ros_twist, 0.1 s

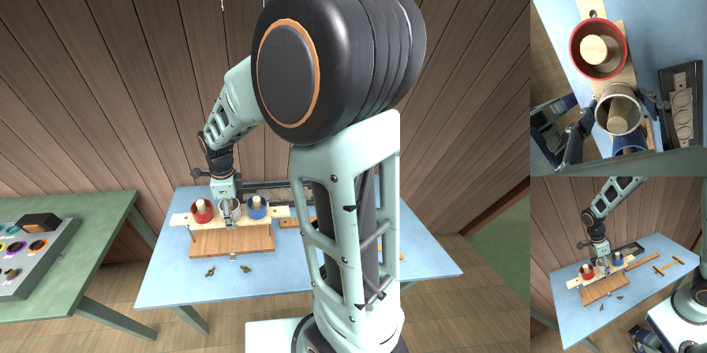R 403 212 199, 0 -1 -100, 100 1 0, 85. Base. Camera 3 129 718, 74 -6 -67, -8 -100 0

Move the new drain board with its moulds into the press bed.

twist: {linear: {x: 0.002, y: 0.019, z: -0.032}, angular: {x: 0.00, y: 0.00, z: 0.00}}
gripper: {position: 0.076}
cmd_vel: {linear: {x: 0.000, y: 0.000}, angular: {z: 0.00}}
